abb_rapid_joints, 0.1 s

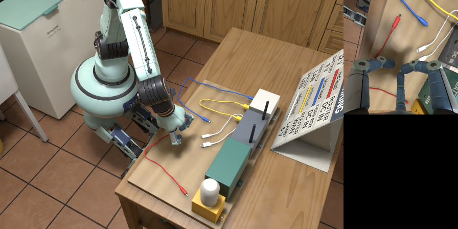R joints 39 15 94 28 67 -45, 421 -228 934, 17 27 -95, 98 -12 14, 19, tips 0 -22 134, 8 4 125, -19 11 134. Torso joints 132. Base. Camera 767 -814 1825, -35 55 -76, 86 51 -3
MoveAbsJ [39.0,14.7,94.3,28.2,67.0,-45.2], vmax, fine, tool0;
g_MoveTo 18.9;
Set_thumb [0.0,-22.1,134.0];
Set_index [7.6,4.2,125.3];
Set_middle [-18.8,10.6,134.1];
Set_torso [131.8];
Set_base [0.0,0.0,0.0];

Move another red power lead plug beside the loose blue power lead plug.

MoveAbsJ [40.0,15.9,91.5,28.0,62.1,-29.5], vmax, fine, tool0;
g_MoveTo 25.2;
Set_thumb [0.0,-20.9,132.9];
Set_index [16.3,9.8,131.8];
Set_middle [-18.8,10.6,132.8];
